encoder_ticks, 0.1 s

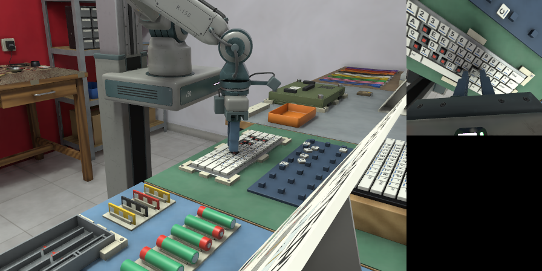R joints -94 -65 -115 116 -76 57 -11, 416 -274 37, 1 1 -100, 52 -85 0, 22. Torso joints 523. Base. Camera 712 -971 324, -45 83 -33, 88 48 1
976,1309,736,3373,1187,2697,1929,22,523,0,0,2048

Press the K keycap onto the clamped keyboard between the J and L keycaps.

975,1309,736,3372,1188,2699,1927,20,523,0,0,2048
